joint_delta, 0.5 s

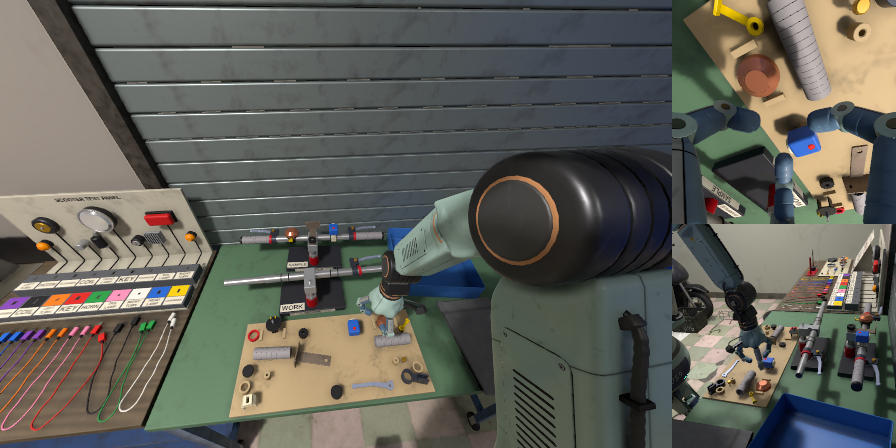R joints -7 22 123 8 24 -129, 393 69 89, 4 8 -100, -62 78 4, 45, tips 0 -31 132, 27 15 132, -26 15 132. Torso joints 279. Base. Camera 57 207 740, 77 -2 -64, -3 -100 0

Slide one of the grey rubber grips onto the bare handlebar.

R519517573590415125499t500500500i500500500m500500500
